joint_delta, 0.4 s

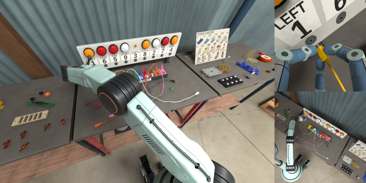R joints -36 47 53 112 -55 51, 708 300 118, 76 -31 -56, -64 -43 -63, 16, tips 0 -15 145, 14 8 145, -14 8 145. Torso joints 160. Base. Head -18 50. Camera 54 186 567, 61 -20 -76, -31 -95 0

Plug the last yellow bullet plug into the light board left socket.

R500501499501499499508t500496502i503502502m497502501 B500500500 E500500
